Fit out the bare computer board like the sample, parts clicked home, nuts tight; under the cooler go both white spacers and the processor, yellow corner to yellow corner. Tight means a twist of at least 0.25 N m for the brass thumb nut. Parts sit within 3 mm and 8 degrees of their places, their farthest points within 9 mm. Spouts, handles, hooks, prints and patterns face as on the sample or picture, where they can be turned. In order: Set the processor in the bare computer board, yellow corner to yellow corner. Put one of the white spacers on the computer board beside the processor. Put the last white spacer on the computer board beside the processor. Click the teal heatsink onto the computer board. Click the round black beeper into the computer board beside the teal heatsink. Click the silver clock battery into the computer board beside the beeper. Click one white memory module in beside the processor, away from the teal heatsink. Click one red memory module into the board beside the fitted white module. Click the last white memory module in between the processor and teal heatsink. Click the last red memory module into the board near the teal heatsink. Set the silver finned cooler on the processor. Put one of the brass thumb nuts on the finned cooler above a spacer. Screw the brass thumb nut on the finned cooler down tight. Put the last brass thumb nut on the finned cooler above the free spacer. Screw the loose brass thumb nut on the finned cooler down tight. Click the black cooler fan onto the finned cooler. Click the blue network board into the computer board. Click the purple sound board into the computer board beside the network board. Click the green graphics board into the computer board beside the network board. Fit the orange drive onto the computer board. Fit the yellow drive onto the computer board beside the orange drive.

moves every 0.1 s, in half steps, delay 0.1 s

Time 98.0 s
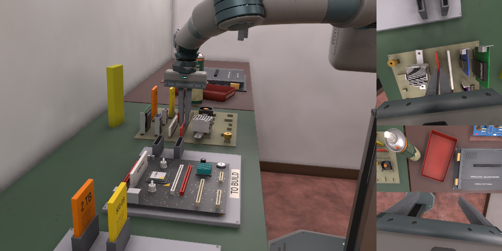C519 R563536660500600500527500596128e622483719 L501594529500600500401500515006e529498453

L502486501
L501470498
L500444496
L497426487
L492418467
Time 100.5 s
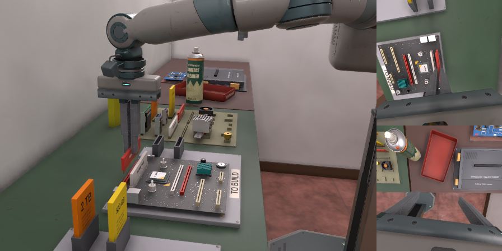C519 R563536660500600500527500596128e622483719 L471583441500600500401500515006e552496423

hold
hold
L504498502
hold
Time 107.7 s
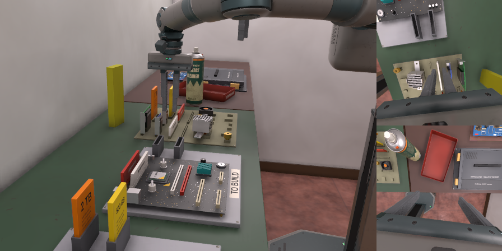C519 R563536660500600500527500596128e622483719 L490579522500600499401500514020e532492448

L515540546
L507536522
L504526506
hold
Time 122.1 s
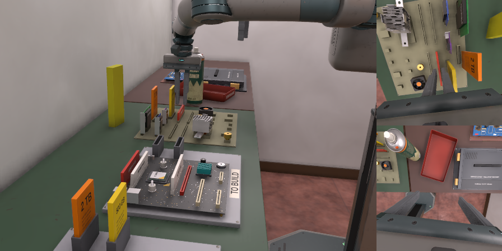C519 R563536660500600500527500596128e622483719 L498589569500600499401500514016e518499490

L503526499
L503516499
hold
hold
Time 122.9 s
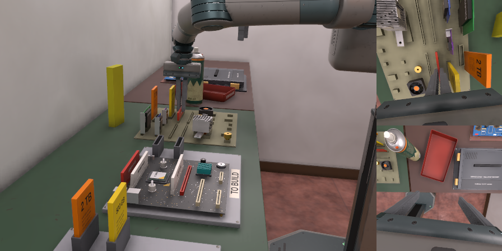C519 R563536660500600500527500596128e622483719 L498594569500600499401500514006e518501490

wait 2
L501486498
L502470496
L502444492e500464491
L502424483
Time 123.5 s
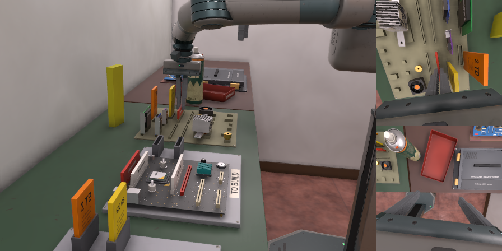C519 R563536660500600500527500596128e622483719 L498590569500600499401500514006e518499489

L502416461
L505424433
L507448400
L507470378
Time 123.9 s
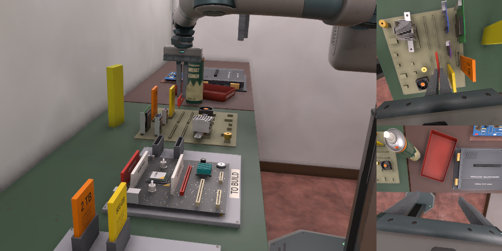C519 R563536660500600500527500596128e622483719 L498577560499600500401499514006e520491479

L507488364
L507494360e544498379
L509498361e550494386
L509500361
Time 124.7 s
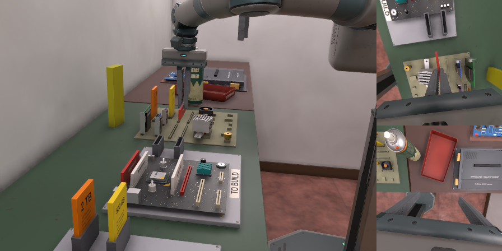C519 R563536660500600500527500596128e622483719 L500576512500600500401500514006e539491438

L509498361e577506411
L508498362e582504416
L509498361
L509500361
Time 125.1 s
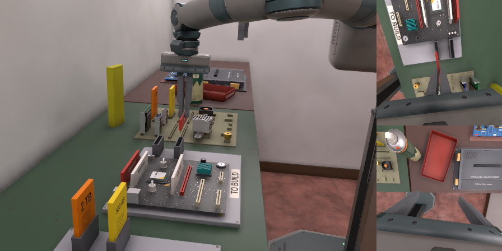C519 R563536660500600500527500596128e622483719 L501576491499600500401499514006e550491426

L508498362
L508498362
L508498362
L508498362
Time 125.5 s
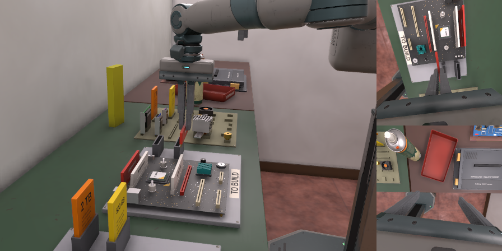C519 R563536660500600500527500596128e622483719 L502576464500600500401500514006e568495412

L509500365
L509506374
L507522398
L504540426
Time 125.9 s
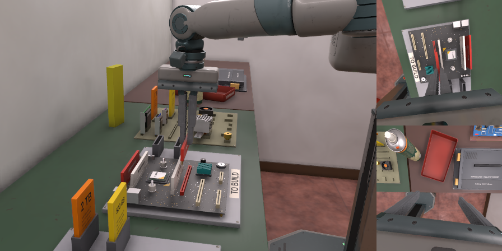C519 R563536660500600500527500596128e622483719 L503577442500600500401500514006e580497406

L504546457
L502542479
L503526495
hold
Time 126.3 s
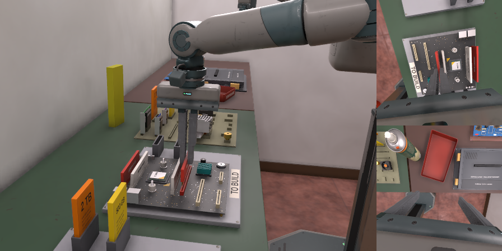C519 R563536660500600500527500596128e622483719 L504584436500600500401500514006e581498405

hold
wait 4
L503496504
hold
hold
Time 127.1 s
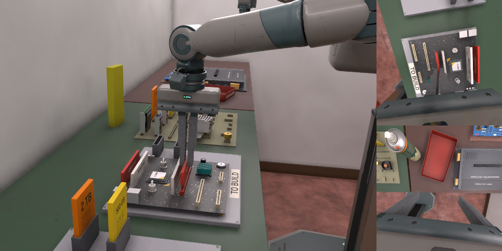C519 R563536660500600500527500596128e622483719 L504585437500600499401500514006e581498405

hold
L501500503
L503502504
L504506502
L504508502e495496502
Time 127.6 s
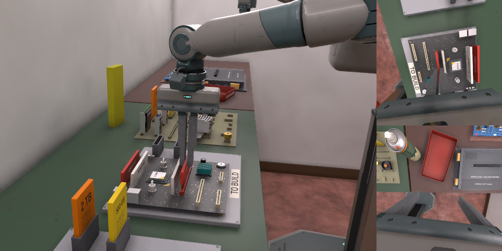C519 R563536660500600500527500596128e622483719 L504586437500600499401500514006e580498405

L502510501e492496503
L502510501e492496503
L503516499e492500503
L504520502e491502504
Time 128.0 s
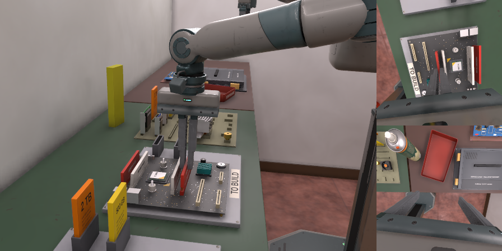C519 R563536660500600500527500596128e622483719 L504588437500600499401500514006e580498406

L502526501e488502505
L502528501
L502528501
L502532501
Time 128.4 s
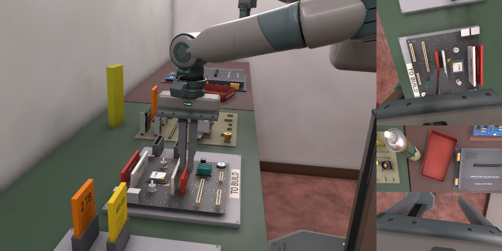C519 R564536660500600500527500596128e622483719 L504589437499600499401500514006e579498406

L502534501
L502538501
L502540501
hold
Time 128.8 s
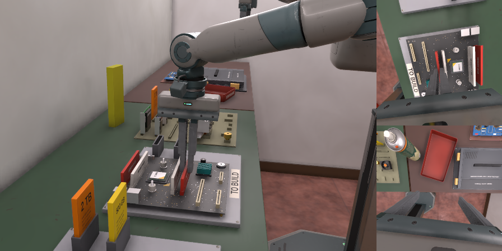C519 R564536660500600500527500596128e622483719 L504589437499600499401499514006e578498406

hold
L504530502
L504520500
L504508502
L504498502
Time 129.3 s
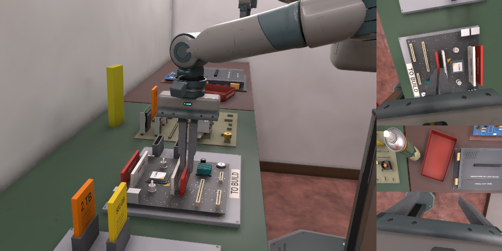C519 R564536660500600500527500596128e622483719 L504589437499600499401500514006e579498406

L504496502
hold
hold
hold
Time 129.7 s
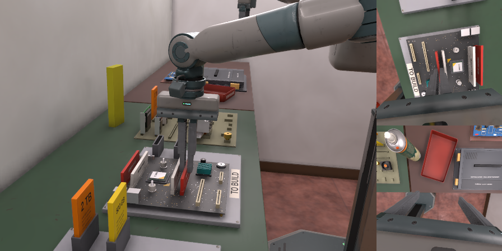C519 R563536660500600500527500596128e622483719 L504589437500600499401500514006e579498406

hold
hold
L501494503500500500510
L504496502500500500504
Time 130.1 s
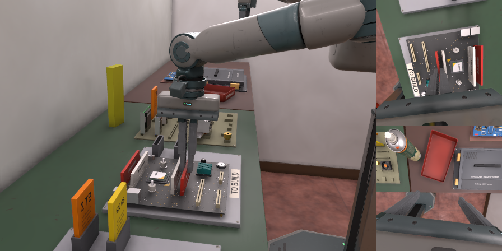C519 R563536660500600500527500596128e622483719 L504589437500600499401500514014e580498406

L504496502
hold
L502490501
L502480501
L502464505
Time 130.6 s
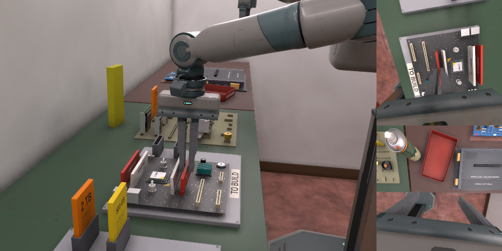C519 R563536660500600500527500596128e622483719 L504589437500600499401500514009e580498406

L504454513500502500504
L507454535500502500508
L511468562
L515482589500504500508
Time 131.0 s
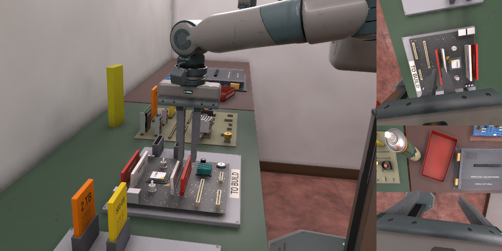C519 R563536660500600500527500596128e622483719 L504581440500600499401500515017e580497406

L517490610500506500500
Re498500499 L521494625501506498508e445490528
L522494633503506499500e437488535
L521494634503506499508e429486542
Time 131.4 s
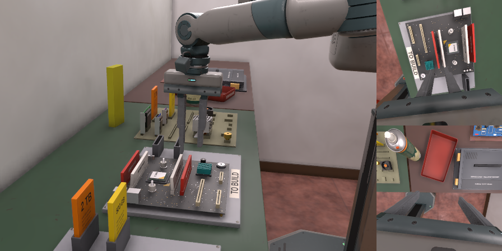C519 R563536660500600500527500596128e622483719 L506580456500600499401500517033e575496408

L522494633502506501500
L523496634500506500508
L523496634500506500500
L523496635503506499509
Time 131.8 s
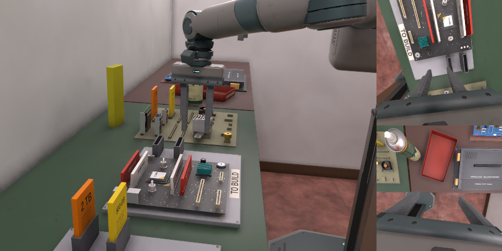C519 R563536660500600500527500596128e622483719 L510579482500600499402500521049e559494418

L521496634503506499500e413488577
L522494633503506499508
L521494630
L519494620502504501505
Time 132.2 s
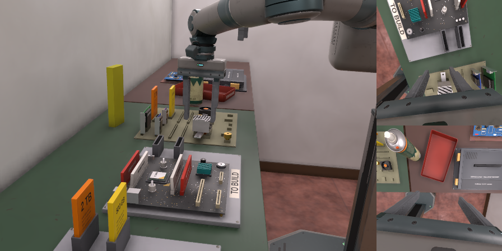C519 R563536660500600500527500596128e622483719 L513579502500600499403500524066e548492427

L518496606502506501500
L515502580
L511510553e467502546
L506512528
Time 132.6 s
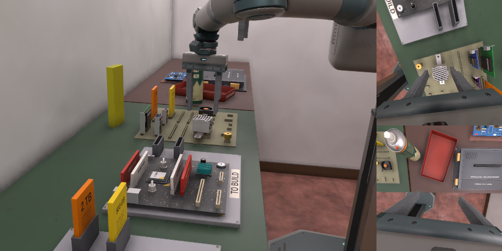C519 R563536660500600500527500596128e622483719 L516579522500600500404500527071e535492443

L503508511
hold
hold
hold
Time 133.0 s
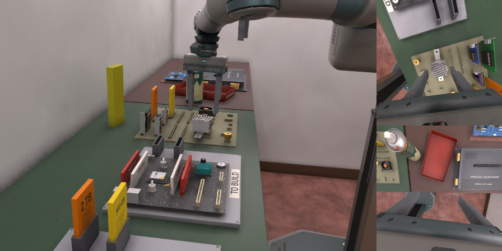C519 R563536660500600500527500596128e622483719 L516580525500600500404500527071e534492444

hold
hold
L501500498
L502500496
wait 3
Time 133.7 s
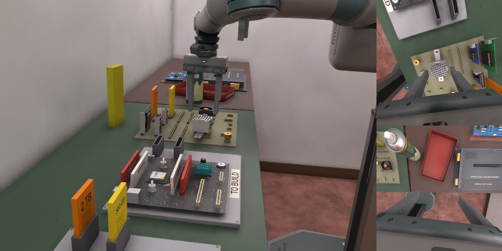C519 R563536660500600500527500596128e622483719 L516581525500600500404500527071e535492444

L503508499
L503520499
L503530499
L501534498
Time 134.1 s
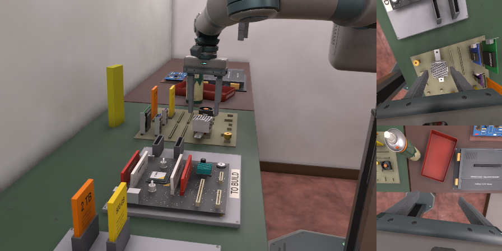C519 R563536660500600500527500596128e622483719 L516583525500600500404500527071e534494444

L501532498
L501528498
L502518501
hold
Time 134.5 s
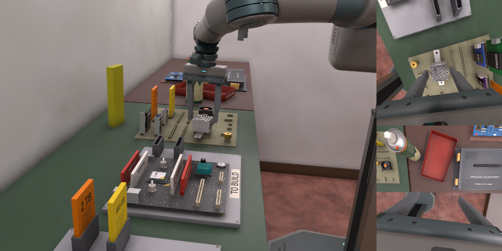C519 R563536660500600500527500596128e622483719 L516588524500600500404500527071e534496445

hold
L503498499500500500493
hold
hold
